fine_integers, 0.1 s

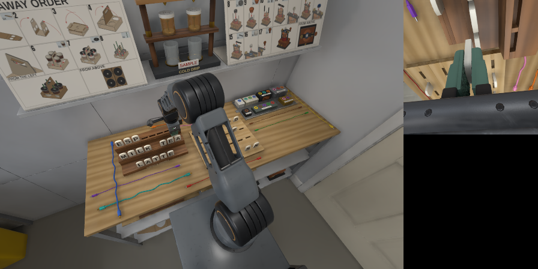R 551 70 161, 3 0 -100, 100 2 3, 7. Base. Camera 10 138 804, 57 -24 -79, -38 -92 0
55074,6959,16052,21857,22195,344,729,0,0,0

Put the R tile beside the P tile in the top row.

56778,12015,16100,21850,22210,422,30,4,0,-3
